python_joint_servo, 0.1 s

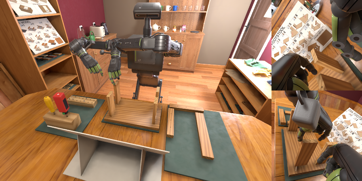R joints 120 89 -106 120 128 -67 -21, 337 -270 1004, -17 25 -95, 59 80 11, 45, tips 13 6 122, 15 88 122, 7 44 74, -10 40 66, -21 39 60. L joints 111 -13 -93 95 75 -102 101, 376 -135 987, 3 20 -98, -100 0 -3, 42, tips 14 -8 124, 14 -85 125, 6 -45 63, -11 -43 56, -22 -42 51. Torso joints 350. Base. Camera 1055 164 1397, -81 -20 -56, -24 97 0
right.servo_j([2.087, 1.562, -1.848, 2.086, 2.231, -1.173, -0.368])
right.gripper.move(0.045)
right.move_thumb(0.013, 0.006, 0.122)
right.move_index(0.015, 0.088, 0.122)
right.move_middle(0.007, 0.044, 0.074)
right.move_ring(-0.010, 0.040, 0.066)
right.move_little(-0.021, 0.039, 0.060)
left.servo_j([1.935, -0.227, -1.615, 1.653, 1.307, -1.780, 1.767])
left.gripper.move(0.042)
left.move_thumb(0.014, -0.008, 0.124)
left.move_index(0.014, -0.085, 0.125)
left.move_middle(0.006, -0.045, 0.063)
left.move_ring(-0.011, -0.043, 0.056)
left.move_little(-0.022, -0.042, 0.051)
torso.move(0.350)
base.move(0.000, 0.000, 0.000)

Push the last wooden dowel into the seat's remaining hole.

right.servo_j([2.074, 1.534, -1.844, 2.128, 2.212, -1.121, -0.318])
right.gripper.move(0.046)
right.move_thumb(0.014, 0.006, 0.122)
right.move_middle(0.006, 0.044, 0.073)
right.move_ring(-0.010, 0.040, 0.065)
right.move_little(-0.021, 0.039, 0.059)
left.servo_j([1.919, -0.125, -1.570, 1.754, 1.279, -1.697, 1.709])
left.gripper.move(0.047)
left.move_thumb(0.014, -0.004, 0.124)
left.move_index(0.015, -0.089, 0.125)
left.move_middle(0.006, -0.044, 0.070)
left.move_ring(-0.011, -0.042, 0.060)
left.move_little(-0.022, -0.041, 0.055)
